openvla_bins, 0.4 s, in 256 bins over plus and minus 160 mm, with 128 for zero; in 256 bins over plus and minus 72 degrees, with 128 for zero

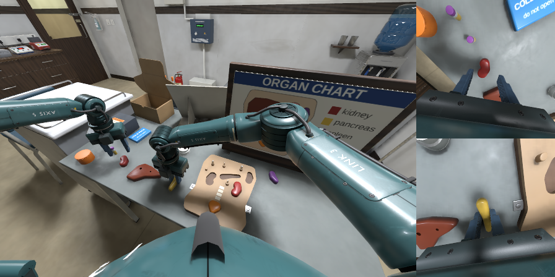R -126 156 531, 0 74 67, 94 23 -26, 21. L -367 51 573, 0 74 67, 94 -23 25, 54. Base. Head 0 42. Camera 491, 0 -74 -67

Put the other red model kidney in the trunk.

128 124 124 128 128 128 38 128 128 128 128 128 128 125 128 128 128 128 128
